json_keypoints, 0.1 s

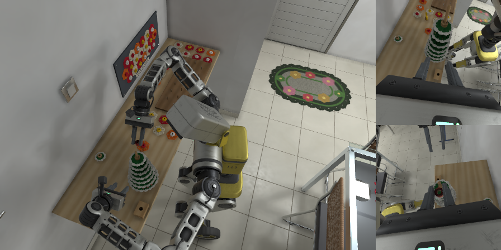R 354 53 376, 10 70 -71, 99 -13 0, 21. L 394 236 320, -16 -69 -70, -98 22 0, 40. Base. Camera 130 576 1288, 1 -57 -82, -100 -7 3
{"right": {"points": [342.4, -30.8, 461.5, 333.7, 55.8, 376.4, 373.9, 50.4, 376.5]}, "left": {"points": [413.2, 319.2, 404.7, 365.3, 242.7, 320.2, 423.7, 229.5, 320.3]}, "base": [0.0, 0.0, 0.000]}

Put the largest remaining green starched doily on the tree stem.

{"right": {"points": [342.5, -32.1, 461.2, 334.4, 54.8, 376.5, 373.4, 49.6, 376.5]}, "left": {"points": [413.8, 321.4, 405.2, 366.0, 245.4, 320.2, 424.4, 232.1, 320.3]}, "base": [0.1, 0.0, 0.000]}
